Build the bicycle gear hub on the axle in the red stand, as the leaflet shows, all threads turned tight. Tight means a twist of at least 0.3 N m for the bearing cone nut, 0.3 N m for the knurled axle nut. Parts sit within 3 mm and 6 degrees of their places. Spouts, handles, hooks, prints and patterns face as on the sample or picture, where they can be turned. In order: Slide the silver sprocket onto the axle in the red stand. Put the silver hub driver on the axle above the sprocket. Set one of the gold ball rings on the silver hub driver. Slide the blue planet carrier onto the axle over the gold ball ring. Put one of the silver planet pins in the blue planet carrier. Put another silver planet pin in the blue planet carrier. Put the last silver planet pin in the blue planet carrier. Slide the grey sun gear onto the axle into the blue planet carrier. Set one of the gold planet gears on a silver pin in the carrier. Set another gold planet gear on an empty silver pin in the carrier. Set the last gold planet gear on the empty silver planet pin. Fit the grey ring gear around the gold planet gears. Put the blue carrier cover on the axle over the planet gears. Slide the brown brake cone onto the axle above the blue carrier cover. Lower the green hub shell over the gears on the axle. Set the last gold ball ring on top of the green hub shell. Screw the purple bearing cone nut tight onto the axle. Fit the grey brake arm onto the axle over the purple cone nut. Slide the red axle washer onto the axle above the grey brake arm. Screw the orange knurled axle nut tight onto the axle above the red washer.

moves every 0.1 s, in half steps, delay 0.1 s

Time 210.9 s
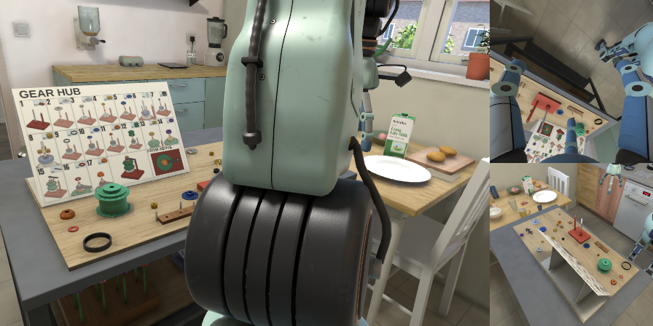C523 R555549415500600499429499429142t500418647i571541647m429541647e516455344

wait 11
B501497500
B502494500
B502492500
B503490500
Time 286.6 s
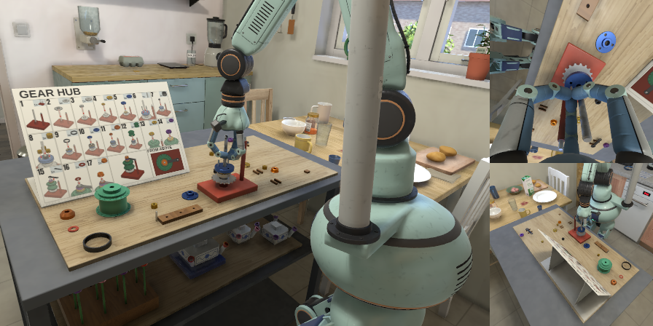C523 R498589463500600500440500580000t500492631i508504632m494503632e547455445

hold
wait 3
R500504500
R503508500
R503510500
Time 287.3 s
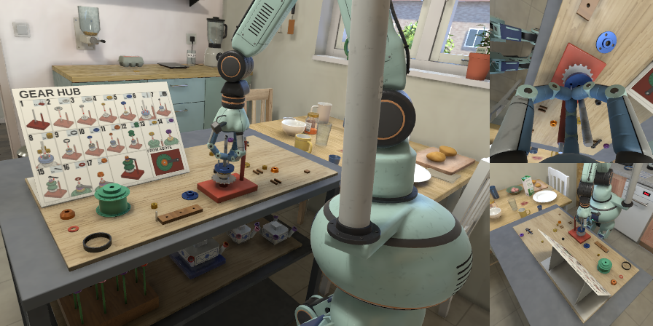C523 R498589463500600500440500580000t500492631i508504632m494503632e546455446

R500510500
R499512502
R499512502
R500508500
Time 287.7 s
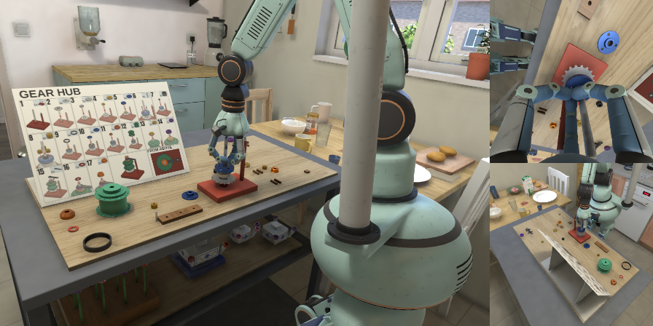C523 R498592463500600500440500580000t500492631i508504632m494503632e544456446

hold
Rm512494491
hold
Rt500510492i486492487m514492488
R500506500t500516487i479488479m521488479
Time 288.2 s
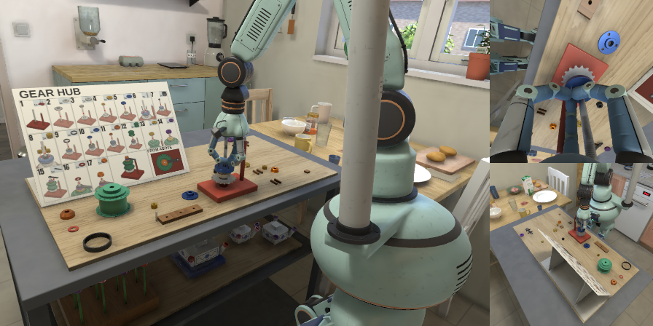C523 R498592463500600500440500580000t500492631i508504632m494503632e543456447

R500512500t500518485i477487476m523487476
R500514500i477487475
R500516500
R500518500
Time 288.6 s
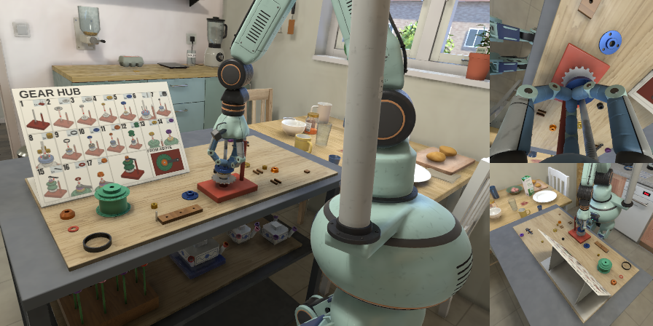C523 R498594463500600500440500580000t500493631i508505631m494504632e542457447

R500520500m523486474
R500520500500500500500
hold
hold
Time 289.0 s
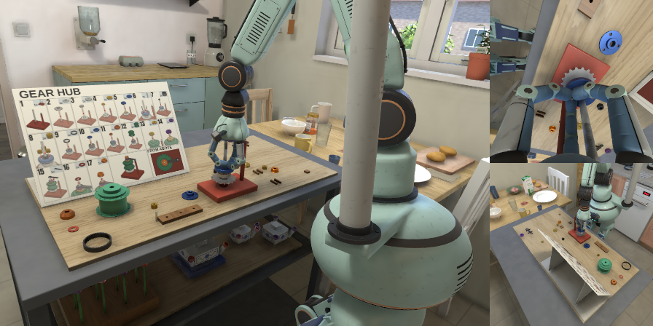C523 R498595463499600500440499580000t500493631i508504631m494503631e542457448

hold
R500518500
R500520500
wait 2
R500510500
R500502500
R500502500
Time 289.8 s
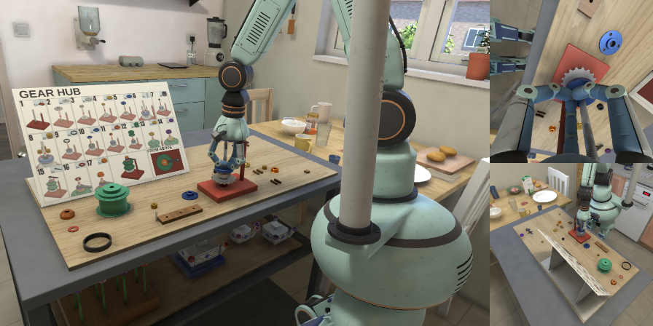C523 R498595463499600500440499580000t500493631i508504631m494503632e542457447

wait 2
Rt500509493i487492489m514492488
Rt500500501i499500500m501500500
Rt500498500i502501500m498501500
Rt500496500i504502500m496502500
Rt500493500i505503500m493504500
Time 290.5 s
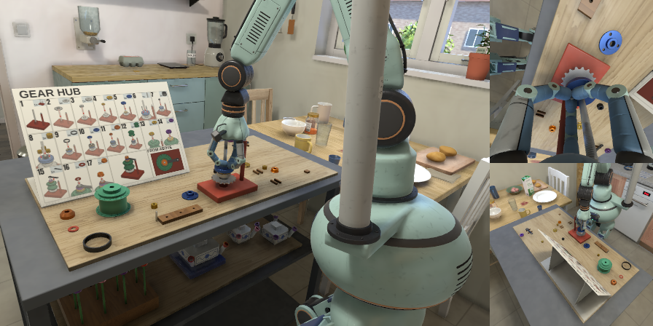C523 R498595463499600500440499580002t500491631i509505631m493504632e542457447

Rt500493501i506503501m493505501
Rt500496501i503502501m496503501
hold
Ri499500501
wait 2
R500488500t500498501i501501500m499501500
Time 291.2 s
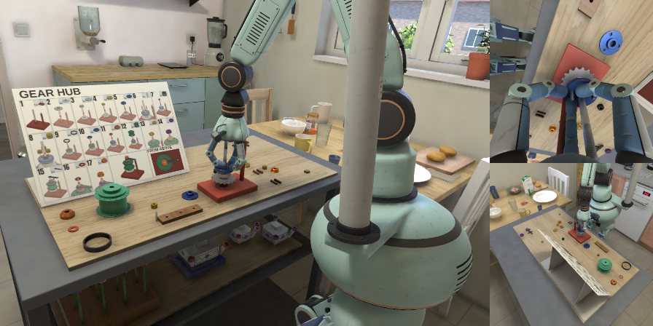C523 R498595463499600500440499580015t500484632i514508633m486508633e542457448

R500472500
R500446500
R501422498i501500500
R501408498
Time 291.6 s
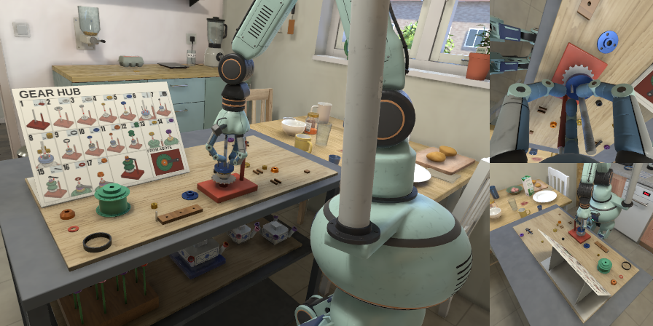C523 R498589463499600500440499580018t500483633i514509633m486509633e547455445

R498408496500504500500
R487432481498514499500
R472460464498524499500
R458496450498532499500
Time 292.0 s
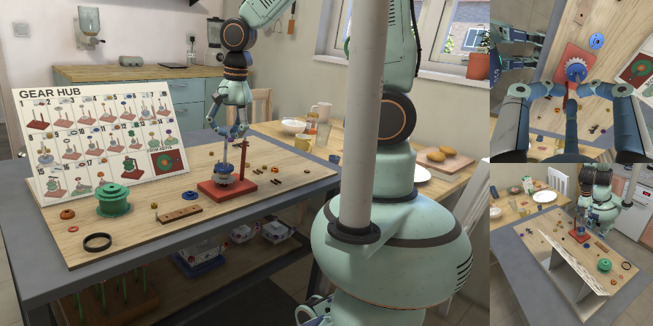C523 R497570461499600500443499582018t500483633i515508633m485509633e560450439

R450524441500536500500
R445540440500536500500
R446544443499536502500
R446548446499536502500
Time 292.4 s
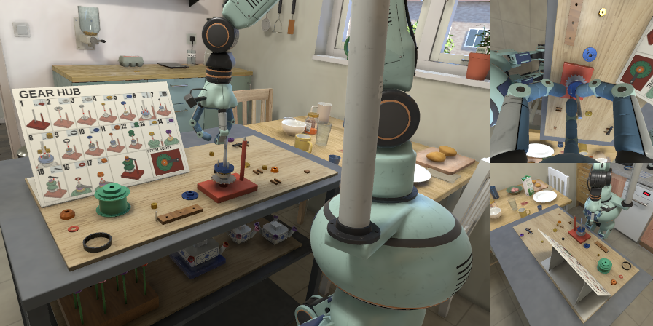C523 R487573449500600501466499594018t500483633i515508633m485509633e552452439

R448550447499536502500
R445552450499538502500
R445552453499536502500
R446552456499536502500
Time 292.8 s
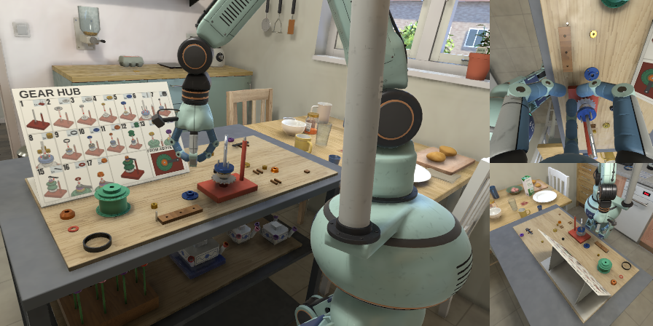C523 R476584438500600501493499600018t500483633i515508633m485509633e536458438

R446552456497536503500
R446552456497536503500
R450548460499532502500
R464534471499524502500
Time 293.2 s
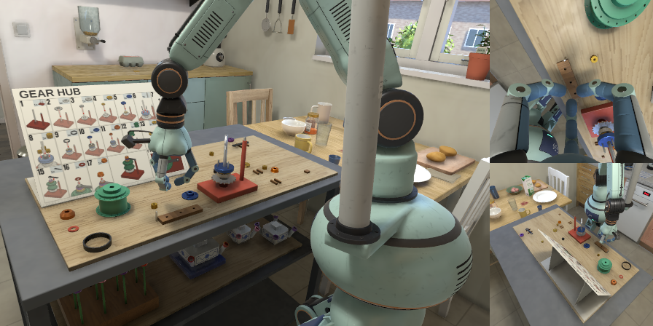C523 R464596428500600501520499598018t500483633i515508633m485509633e521467434

R478522480499514502500
R490510490499506502500
R497502497500502500500
hold
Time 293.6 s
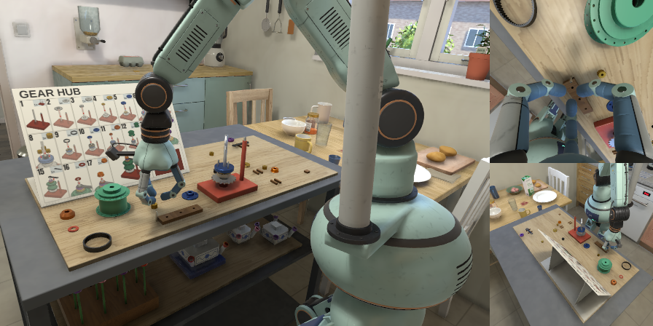C523 R458601423500600500532500595018t500483633i515508633m485509633e515472432

hold
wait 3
R500506500500510500500
R501512498500520500500
R501518498500526500500
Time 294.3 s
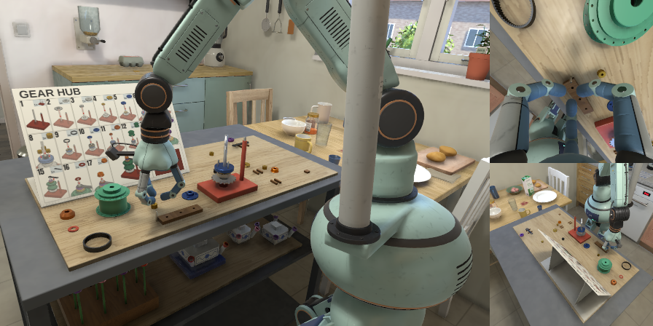C523 R458602423500600500535500594018t500483633i515508633m485509633e515473432

R501520498500530500500
R500520500499532502500
R500520500499532502500
R502522501498530499500
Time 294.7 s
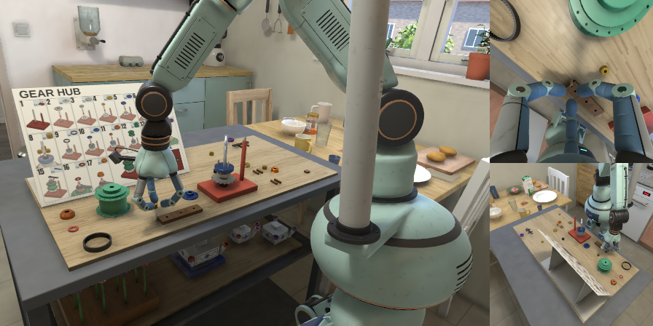C523 R458606423500600500555500584018t500483633i515508633m485509633e513475431

R500522500500522500500
R500522500500512500500
R500518500500504500500
R500512500
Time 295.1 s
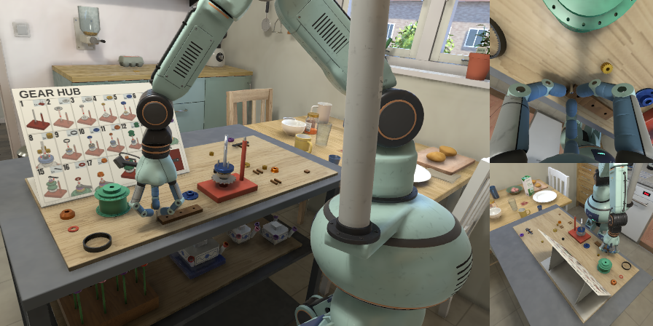C523 R458610423500600500568500573018t500483633i515508633m485509633e510477432

hold
hold
Rt500506500i495497500m504497500
hold
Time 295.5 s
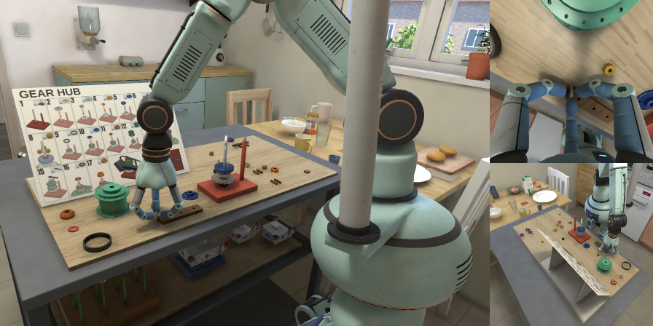C523 R459612423500600500568500573018t500483633i515508633m486509633e509478431

Rm504497500
Rt500505500i495497500m505497500
Rt500505500i495497500m505498500
Rt500505500i495497500m505498500
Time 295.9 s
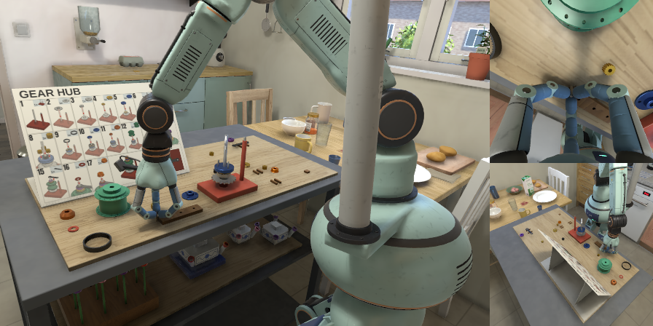C523 R459612423500600500568500573005t500490633i509505633m491505633e509478431

Rt500501499i499499499m501500499
Rt500504496i494497495m505497495
Rt500507493i490494490m510494490
Rt500510492i486493488m513492488
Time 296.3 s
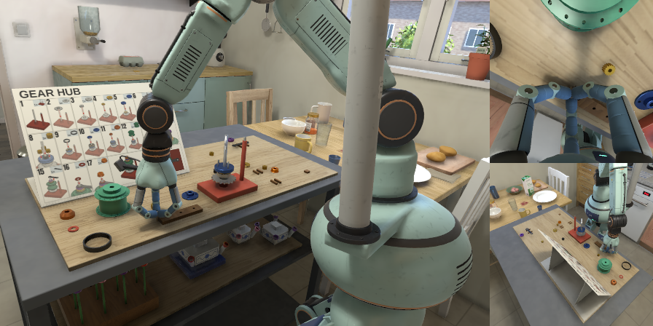C523 R459612423500600500568500573001t500492632i507504633m492505632e509478431

Rt500509494i487493489m512492490
Ri488493490
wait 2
R500488500
R502472501
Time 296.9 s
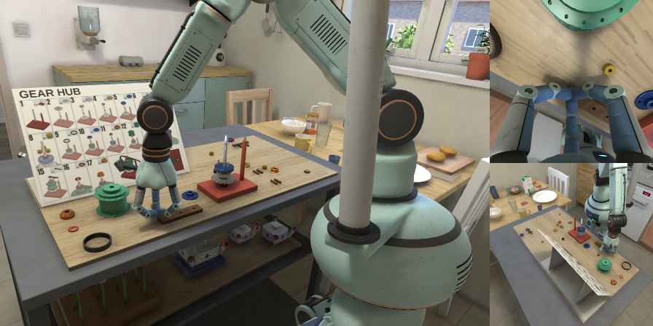C523 R459612423500600500568500573000t500493632i507504632m493504631e509478431

R503450505500506500500
R509434515500514500500
R519424536500520500500
R530424555498524499500
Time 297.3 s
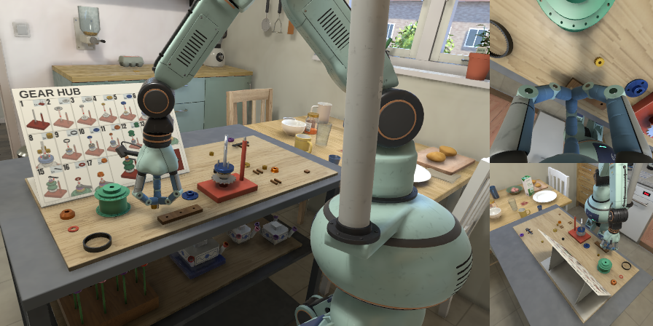C523 R459602425499600500572500570000t500493632i507504632m493504631e515472432

R540432568498526499500
R545440578501526498500
R548448583501526498500
R550452582501526498500
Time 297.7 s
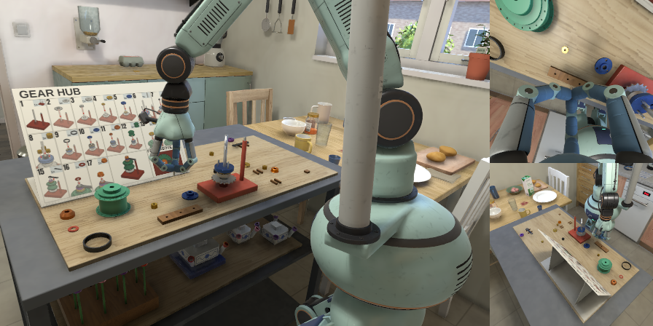C523 R467587439499600500584501555000t500493632i507504632m493504631e530462438

R554454580501526498500
R557452582501526498500
R559454576501524498500
R561452570500524500500
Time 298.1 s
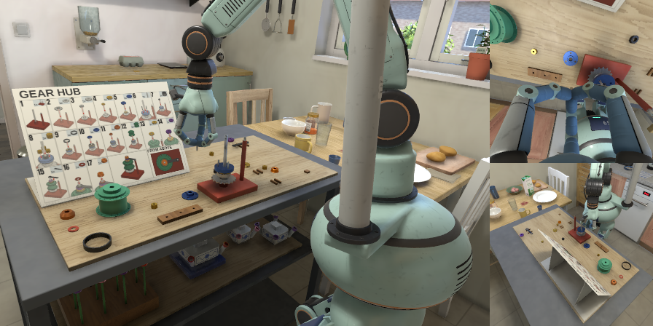C523 R479576457499600500593501537000t500493632i507504632m493504631e543456442

R566456559501524498500
R564464545501522498500
R549482519501516498500i487494489
R530498501501508498500
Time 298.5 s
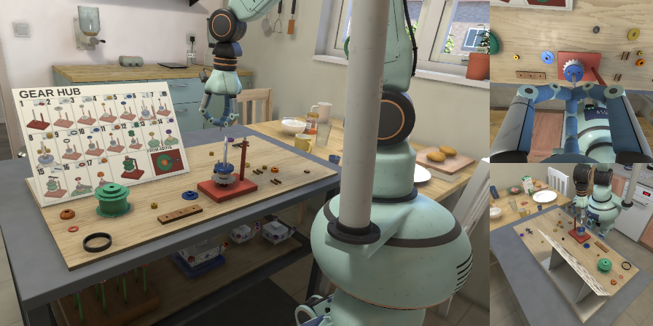C523 R493567470499600500598501520000t500493632i507504632m493504631e557451441

R515504497
hold
hold
hold
